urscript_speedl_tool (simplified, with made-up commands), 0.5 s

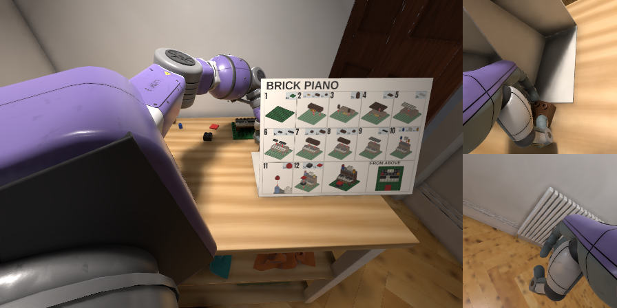R 528 68 -346, 1 100 0, 98 0 -18, 7, tips 17 31 107, 18 63 108, 6 44 74, -10 40 66. L 116 378 495, 0 100 0, -55 0 83, 15, tips 17 -25 107, 18 -68 108, 6 -43 72, -10 -40 64. Base. Head 60 40. Camera 394, 0 64 76, 100 0 0

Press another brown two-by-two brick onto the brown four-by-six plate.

right: speedl(in_tool([0.000, 0.000, 0.000, 0.00, 0.00, 0.00]), a=5)
right: rq_move(238)
right: set_thumb([0.000, 0.000, 0.000])
right: set_index([0.000, 0.000, 0.000])
right: set_middle([0.000, 0.000, 0.000])
right: set_ring([0.000, 0.000, 0.000])
left: speedl(in_tool([-0.004, 0.048, -0.053, 0.00, 0.03, -0.36]), a=5)
left: rq_move(253)
left: set_thumb([0.000, -0.002, -0.001])
left: set_index([0.000, 0.002, -0.001])
left: set_middle([0.000, 0.000, -0.009])
left: set_ring([0.000, 0.000, -0.009])
set_base([0.000, 0.000, 0.000])
set_head([0.00, 0.00])
